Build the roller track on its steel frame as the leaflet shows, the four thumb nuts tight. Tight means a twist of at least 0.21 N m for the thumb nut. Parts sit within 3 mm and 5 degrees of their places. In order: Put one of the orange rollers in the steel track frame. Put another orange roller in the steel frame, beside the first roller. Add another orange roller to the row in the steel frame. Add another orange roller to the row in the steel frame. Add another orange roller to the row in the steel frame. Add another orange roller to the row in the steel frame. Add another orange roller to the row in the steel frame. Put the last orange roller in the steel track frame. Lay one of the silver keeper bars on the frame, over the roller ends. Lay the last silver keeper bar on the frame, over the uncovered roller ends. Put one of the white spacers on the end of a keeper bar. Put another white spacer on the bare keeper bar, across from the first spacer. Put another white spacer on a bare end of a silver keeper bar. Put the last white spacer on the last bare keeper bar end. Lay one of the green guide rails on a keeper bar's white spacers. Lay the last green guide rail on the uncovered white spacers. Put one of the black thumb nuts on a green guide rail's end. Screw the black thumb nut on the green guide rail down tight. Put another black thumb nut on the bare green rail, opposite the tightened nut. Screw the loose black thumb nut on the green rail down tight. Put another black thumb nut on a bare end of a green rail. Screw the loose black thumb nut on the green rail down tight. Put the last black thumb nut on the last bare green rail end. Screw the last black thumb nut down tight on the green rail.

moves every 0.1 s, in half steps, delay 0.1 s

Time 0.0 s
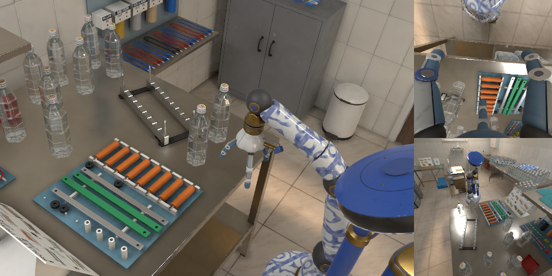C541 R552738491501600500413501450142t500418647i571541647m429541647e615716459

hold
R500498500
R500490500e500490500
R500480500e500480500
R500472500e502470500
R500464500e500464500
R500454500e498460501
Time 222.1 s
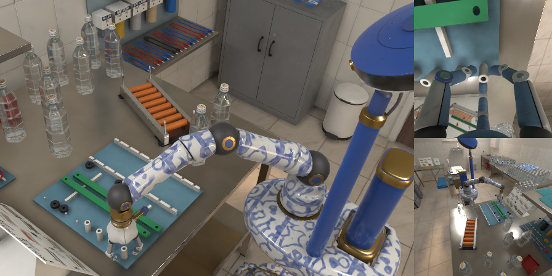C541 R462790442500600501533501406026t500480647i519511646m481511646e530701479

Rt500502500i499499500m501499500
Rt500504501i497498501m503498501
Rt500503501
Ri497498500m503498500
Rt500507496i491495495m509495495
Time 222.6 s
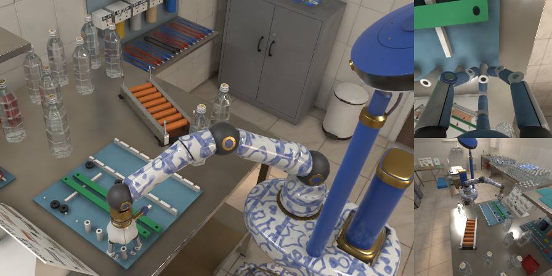C541 R462790442500600501533501406017t500484647i515509647m486508647e530701479

Rt500510494i487492492m512493492
Rt500507496i491494495m507496496
Rt500507497i491493495m508496496
R500500500t500511495i487491492m511494494
Ri486491491m512494493
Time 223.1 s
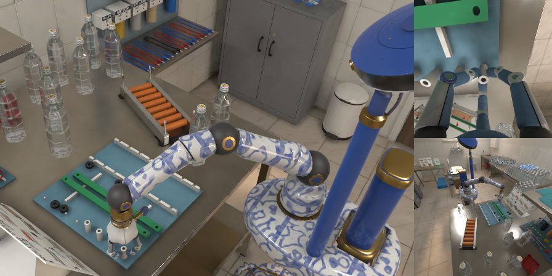C541 R462790442500600501533501406013t500486646i513508646m488506645e530701479

hold
R500496500t500510495i487491492m511495494
R500480500
R502458500
R502426499500496500500
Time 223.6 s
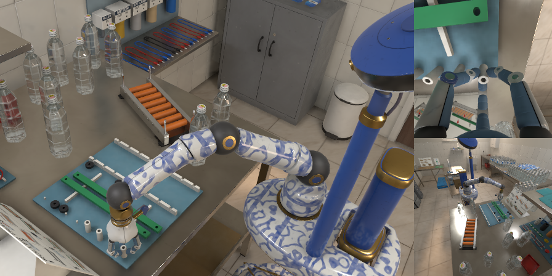C541 R462786442500600501533501406012t500486646i513508646m488506645e531699479

R505400497500490500500
R508384494500486500500t500511495i486490492m512495494
R515380489500482500500t500513494i484489490m514494492
R521378483500480500500t500514492i482488488m516493490
R529380476500478498500t500514492i481487487m516492490
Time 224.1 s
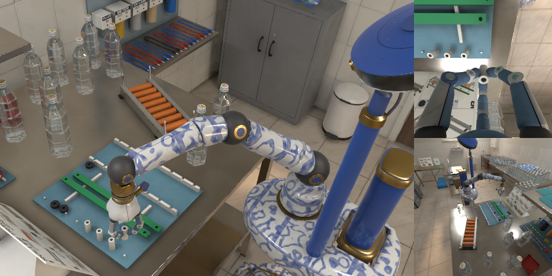C541 R464759440499600500544501410012t500486646i513508646m488507645e536690479

R536382470500474498500t500514493i482488488m515492491
R542390463500472498500i481487487
R553396456500472498500
R561404447500474498500
R569416439500474500500
